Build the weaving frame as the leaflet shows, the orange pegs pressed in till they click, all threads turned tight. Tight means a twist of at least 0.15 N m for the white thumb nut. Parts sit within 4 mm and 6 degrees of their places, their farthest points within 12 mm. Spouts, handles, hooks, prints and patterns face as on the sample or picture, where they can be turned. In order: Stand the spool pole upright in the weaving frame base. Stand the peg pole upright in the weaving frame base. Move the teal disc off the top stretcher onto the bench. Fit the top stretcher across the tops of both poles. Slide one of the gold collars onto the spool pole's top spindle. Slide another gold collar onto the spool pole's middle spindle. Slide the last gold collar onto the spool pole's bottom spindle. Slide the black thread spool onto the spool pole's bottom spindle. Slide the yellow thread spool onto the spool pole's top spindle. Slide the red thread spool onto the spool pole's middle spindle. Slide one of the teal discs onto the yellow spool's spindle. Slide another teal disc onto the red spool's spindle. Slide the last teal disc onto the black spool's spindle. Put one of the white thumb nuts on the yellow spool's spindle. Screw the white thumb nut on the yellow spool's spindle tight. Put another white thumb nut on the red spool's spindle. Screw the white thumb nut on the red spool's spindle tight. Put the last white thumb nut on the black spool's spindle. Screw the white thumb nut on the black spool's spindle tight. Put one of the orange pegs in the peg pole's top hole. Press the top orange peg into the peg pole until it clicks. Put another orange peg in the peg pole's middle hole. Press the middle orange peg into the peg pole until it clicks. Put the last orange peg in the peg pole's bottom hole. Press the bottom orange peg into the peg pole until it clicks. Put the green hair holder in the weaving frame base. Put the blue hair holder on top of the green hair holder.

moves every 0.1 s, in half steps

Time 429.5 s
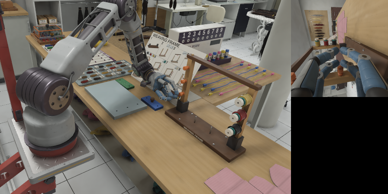C530 R541630479560516422489599512011t519487649i518513649m482513648r482488648e478538486

R459476522495482522500t500440498i500563498m500562498r500437498
R448466531492470531500t500459493i500543494r500457494
R446462536486458540500t500483495i500519494
R445460538484452543500
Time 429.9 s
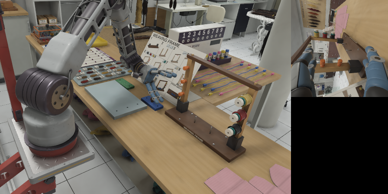C530 R531624486571526435466594500126t519426647i518574648m482573647r482427648e466526483

R448464542483450541500i500501499
R449470544482450538500
R451474547480448537500t500501500m500499500
R452480548479448535500t500501500
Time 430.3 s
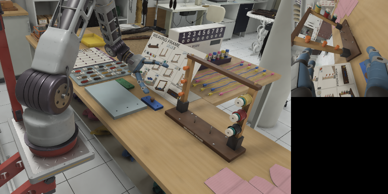C530 R520617496581542460445579471126t519425647i518575647m482574646r482426647e453511473

R452486549476446531500
R453492552475444529500
R456496553476444527500m500501500
R458504554475444524500
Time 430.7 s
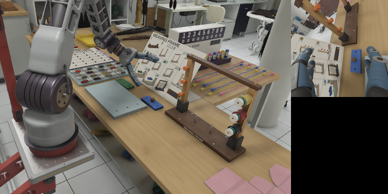C530 R510616508582555485450558436126t519426647i518575647m482574646r482426647e445504465

R459508559474442522500
R460514561473440519500
R462520562472440516500
R463526565471440514500
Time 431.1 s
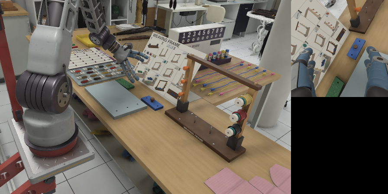C530 R500619521575566507478536409126t519426647i518575647m482574646r482426647e442501462

R465532565471440512500
R466538568472440510500
R467542571475440509500
R467550575475438507500
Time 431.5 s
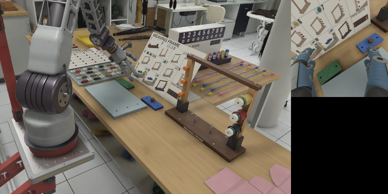C530 R492627536563574524518516403126t519426647i518575647m482574646r482426647e442504466

R470556574476438505500
R473558571477442504500
R476552564481448503500
R484538545488464502500
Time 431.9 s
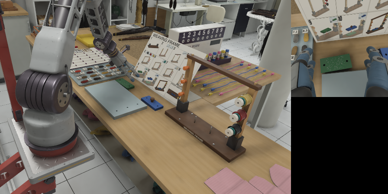C530 R485640552547581534557501418126t519426647i518575647m482574647r482426647e445512476

R493520523496480500500
R499508508
R499502502
R500500500500500500500
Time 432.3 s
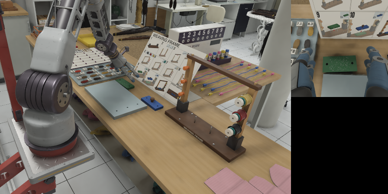C530 R484642555544582537565500424126t519426647i518575647m482574647r482426647e445514478

hold
hold
R500508500
R498520499500498500500
R496536500
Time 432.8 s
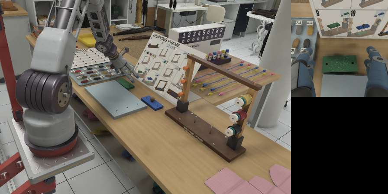C530 R484644555544582537565500424126t519426647i518575647m482574647r482426647e446515479

R496546498502498501500
R498544499502498501500
R500534500
R500522500
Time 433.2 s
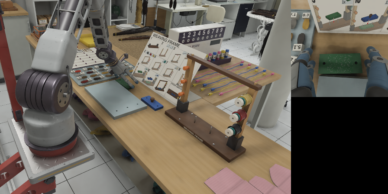C530 R483653555543582538566500425126t519426647i518575647m482574647r482426647e447520484

R500512500
hold
hold
hold
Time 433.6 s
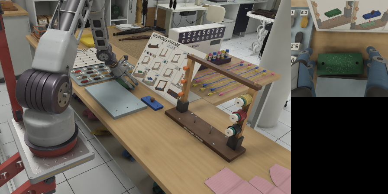C530 R483655555543582538566500425126t519427647i518574647m482574647r482426647e447521485

hold
Rt500502500i500498500m500498500r500502500
Rt500505500i500494500m500494500r500506500
Rt500508500i500491500m500491500r500509500
Rt500509500i500490500m500494500r500509500
Rt500504501i500495502m500494502r500505502
Rt500507503i500488504m500485504r500514504
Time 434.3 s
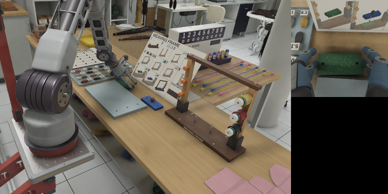C530 R483655555543582538566500425111t519436647i518563648m482567647r482434647e447521485

Rt500513503i500478504m500473504r500525504
Rt500515502i500477502m500472503r500527503
Ri500484501m500472503r500527503
hold
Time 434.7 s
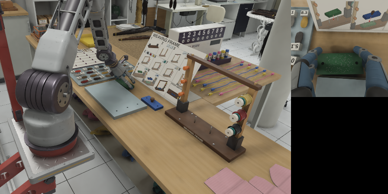C530 R483655555543582538566500425074t519451650i518541651m482565648r482435648e447521485

hold
hold
Rt500483497i500523495m500497499r500503499
Rt500486497m500496499r500504498
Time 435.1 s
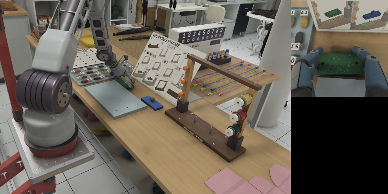C530 R483655555543582538566500425078t519448650i518543651m482565647r482434648e447521485

Rt500490497m500495499r500505498
Rr500506499
Rm500493500r500507500
Rm500492501r500508501
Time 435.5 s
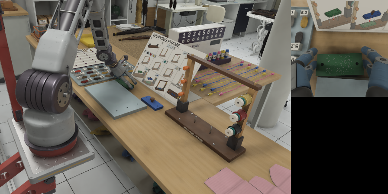C530 R483655555543582538566500425107t519438647i518561647m482566645r482434644e447521485

Rm500491501r500509502
R500498500m500490502r500510502
R500494500
R500484500m500489503r500511503
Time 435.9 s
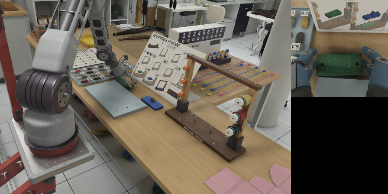C530 R483654555543582538566500425108t519438647i518562647m482566645r482434644e447521485

R499474497m500488503r500512503
R499460491503506503500r500513504
R501448481508512507500m500487503
R503450462515526515500m500486503r500514503
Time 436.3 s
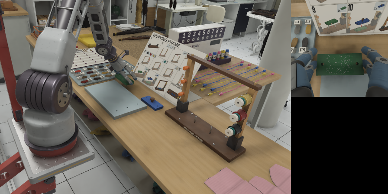C530 R483645552542582539561506421108t519438647i518562647m482566646r482434646e446515479

R502458447523538522500m500485503r500515503
R503466439526544526500r500516503
R505470435527548528500m500484503
R507474436526550530500m500483503r500517503
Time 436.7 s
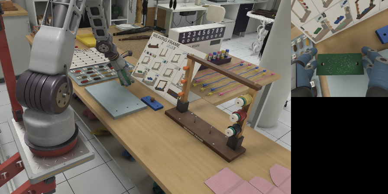C530 R484637538540583540527531409108t519438647i518562647m482566646r482435646e446506467

R506474438525550530500m500482503
R510476439525552530500r500518503
R509476441525552530500m500481503
R513478443523552529500m500480503r500519503
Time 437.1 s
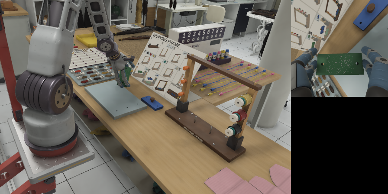C530 R486632526537584540484549414108t519438647i518562647m482566646r482435646e447499456

R512480444521552528500m500479503
R514482445521554528500r500520502
R514482445521554528500m500478503r500521502
R516484446522554526500m500477503
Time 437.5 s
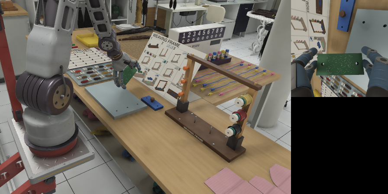C530 R489628514536585539442553438108t519438647i518562647m482566646r482435646e447494445

R517484449520554525500r500522502
R516486450520556525500m500476503
R518488451521556524500m500475503r500523503
R519488454521554524500m500474503
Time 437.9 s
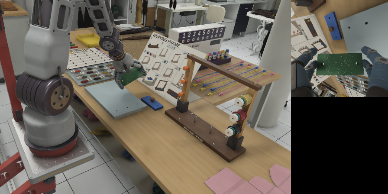C530 R492625503536586537415546476108t519438647i518562647m482566646r482435646e446491437

R521490454521554524500r500524503
R521490454521556524500m500473502r500524502
R522492457521556524500m500473502r500525502
R521492459519556523500m500472502r500526502
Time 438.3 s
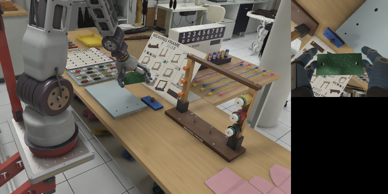C530 R497622494535587535407530520108t519438647i518562647m482565646r482435646e445489430

R525494460520556521500m500472502
R525494460521556522500m500471502r500527502
R525496460521556522500r500528502
R526496463520556519500m500470502
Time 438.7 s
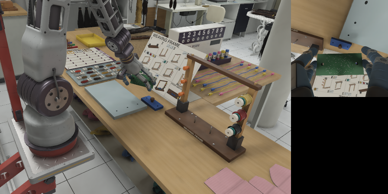C530 R502621485536587533421510561108t519438647i518562647m482565646r482435646e445488425

R526498463520556519500r500529502
R528498464522556520500m500469502r500530502
R529498466522556520500
R528500468523556518500m500468502r500531502
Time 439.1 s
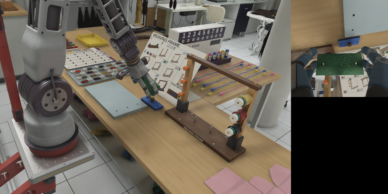C530 R508621478536588531454488588108t519438647i518562647m482565646r482435646e446488422

R531502467521556517500m500467502
R533502468523556518500r500532502
R534502469525556519500m500466502r500533502
R534502469525558519500
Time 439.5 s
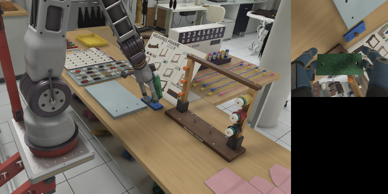C530 R516621472537588531497468595108t519438647i518562647m482565646r482435646e448488421

R536502471523558518500m500465502r500534502
R537502474523558518500
R539504473525558519500m500464501r500535501
R541506474525558517500r500536501
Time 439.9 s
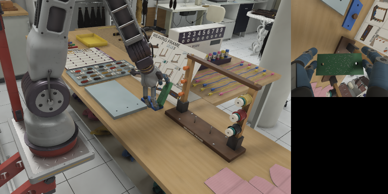C530 R524622466539587530542454579108t519438647i518562647m482565646r482435646e453489421

R541506474525556517500m500463501
R542508476527556518500r500537501
R544508477527558518500m500462501
R546510478527558518500r500538501
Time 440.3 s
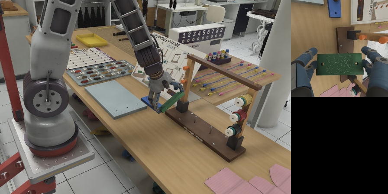C530 R533624461540587530575450543108t519438647i518562647m482565646r482435646e459491421

R548512478528556516500m500461501r500539501
R550512479528556516500
R551512480528558516500m500460501
R553514481528558516500r500540501
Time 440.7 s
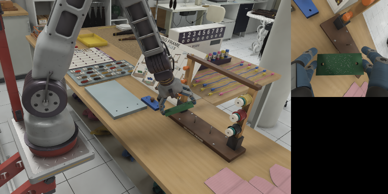C530 R544627457542585530590457497108t519438647i518562647m482565646r482435646e468494421

R554516483531556515500r500540500
R554518483531556515500m500459500r500541500
R558520485532554517500
R560520486532554517500m500458500
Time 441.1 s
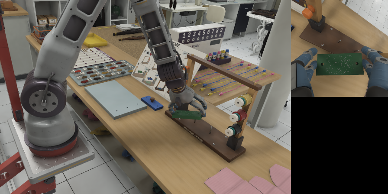C530 R556632453544584532584475452108t519438647i518562647m482565646r482435646e478498421

R560522486533554516500r500542500
R556520490531550515500
R551520491528544516500m500457500
R537514494520530510500r500543500
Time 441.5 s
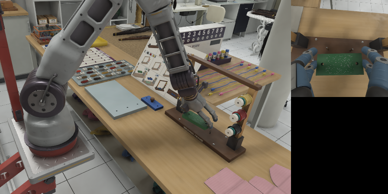C530 R568636451545582534563497422108t519438647i518562647m482565646r482435646e489504420

R521508496511518505500
Rm500456500r500544500
R502500501
hold
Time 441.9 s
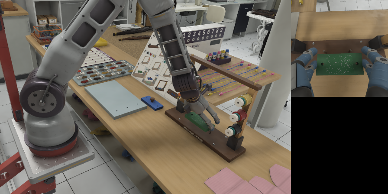C530 R570637451546582534559500419108t519438647i518562647m482565646r482435646e491505420

Rm500455500r500545500
hold
R505500504
R511500511
R520500521
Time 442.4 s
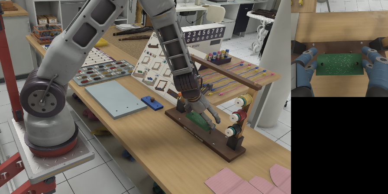C530 R571637453546582534559500419108t519438647i518562647m482564646r482435646e491506420

R525500528500498500500
R526502530
R522504524499498497500
R514510514
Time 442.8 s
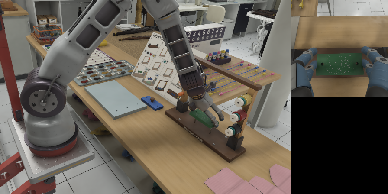C530 R576638458546582534560499420108t519438647i518562647m482564646r482435646e494509423

R506514507
R501516503
R500514500
R500516500
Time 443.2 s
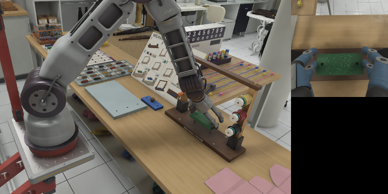C530 R577641459547582534560499420108t519438647i518562647m482564646r482435646e497511424

R498518499
R498522499
R500524500
R500526500
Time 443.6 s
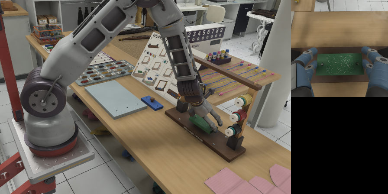C530 R577646459547581534560499420108t519438647i518562647m482565646r482435646e500513425

R500524500
R500520500
R500512500
hold
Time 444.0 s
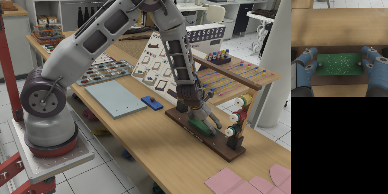C530 R577649459547581534560499420108t519438647i518562647m482565646r482435646e502516426

R500504500
hold
hold
Rt500495500i500505500m500459503r500541503
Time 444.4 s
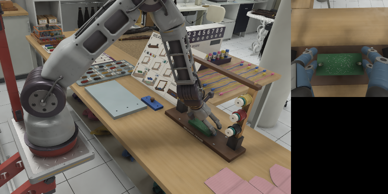C530 R577649459547581535560500420108t519438647i518562647m482565646r482435646e502516425

Rt500492500i500508500m500463505r500537505
Rt500490500i500511500m500468508r500531508
Rt500493500m500471508r500528508
R499506502498500499500t500496500m500473507r500526507
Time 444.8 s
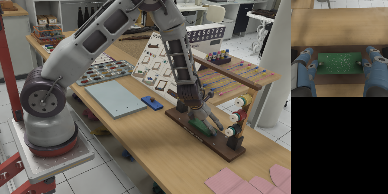C530 R576649458546581535560500420126t519427647i518574647m482566650r482435650e502515425

Rm500474506r500524506
Rm500475505r500522505
R504508502m500476504r500520504
Rm500478504r500518503
Rm500479504r500516503
Rm500481503r500515503
Rm500483503r500513503
